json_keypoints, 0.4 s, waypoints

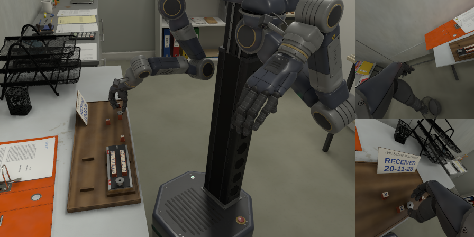R 301 -259 792, 1 0 -100, 27 -96 0, 29, tips 15 25 124, 24 69 125, 6 69 125, -10 40 66, -21 39 59. L 322 430 1111, 0 0 -100, -100 0 0, 96, tips 15 12 123, 21 -106 124, 4 -106 125, -13 -107 122, -28 -104 102. Base. Camera 810 773 1461, -53 -66 -54, -79 61 4
{"right": {"points": [300.3, -259.1, 911.6, 294.3, -235.4, 791.6, 307.5, -282.3, 791.5], "thumb": [14.8, 25.0, 124.4], "index": [24.1, 68.6, 125.1], "middle": [6.3, 68.8, 125.3], "ring": [-9.7, 40.1, 66.2], "little": [-21.1, 39.4, 59.4]}, "left": {"points": [322.0, 430.0, 1231.1, 263.7, 429.6, 1111.3, 379.7, 429.6, 1111.0], "thumb": [15.0, 12.0, 123.1], "index": [21.1, -105.7, 124.2], "middle": [4.0, -106.2, 125.3], "ring": [-12.5, -106.9, 121.5], "little": [-28.1, -104.4, 102.2]}, "base": [0.0, 0.0, 0.000]}

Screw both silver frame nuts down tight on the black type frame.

{"right": {"points": [299.9, -258.3, 892.5, 294.1, -235.2, 772.5, 306.5, -281.3, 772.6], "thumb": [14.9, 26.9, 124.4], "index": [24.1, 67.1, 125.1], "middle": [6.3, 66.8, 125.3], "ring": [-9.8, 40.1, 65.9], "little": [-21.7, 39.5, 59.6]}, "left": {"points": [321.7, 430.0, 1231.2, 263.4, 429.6, 1111.4, 379.4, 429.6, 1111.1]}}
